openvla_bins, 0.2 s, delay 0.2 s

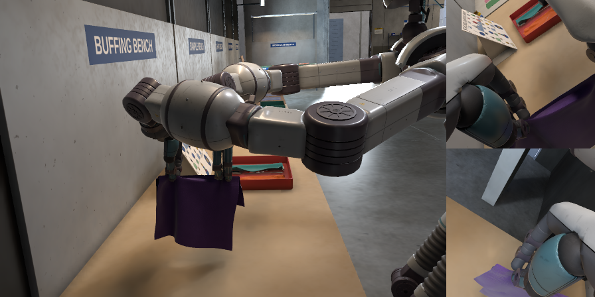R 7 68 1091, 6 97 24, -9 25 -96, 0, tips 22 51 152, 30 69 154, 6 67 153. L -139 71 1102, 5 97 24, -10 25 -96, 0, tips 21 -52 152, 30 -70 154, 6 -67 152. Base. Camera 586, -5 -97 -24

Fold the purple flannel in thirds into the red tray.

137 123 136 128 128 128 0 128 128 128 128 128 128 128 128 128 136 122 137 128 128 128 0 128 128 128 128 128 128 128 128 128 128 128 128
